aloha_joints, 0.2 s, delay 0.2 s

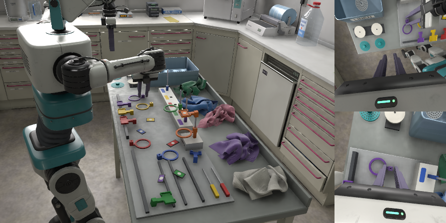R joints 89 -5 -107 66 -83 54 -4, 494 157 30, 9 33 -94, 96 -27 0, 29. L joints 124 66 -104 109 -71 102 25, 400 329 255, 0 0 -100, -31 -95 0, 24. Torso joints 402. Base. Camera -183 -1126 738, 48 73 -49, 85 -53 3
[2.168, 1.144, -1.813, 1.894, -1.245, 1.781, 0.439, 0.19, 1.552, -0.092, -1.873, 1.156, -1.440, 0.942, -0.069, 0.22, 0.402, 0.000, 0.000, 0.000]

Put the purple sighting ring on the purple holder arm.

[2.168, 1.144, -1.813, 1.894, -1.245, 1.781, 0.439, 0.19, 1.552, -0.092, -1.873, 1.156, -1.441, 0.942, -0.069, 0.00, 0.402, 0.000, 0.000, 0.000]
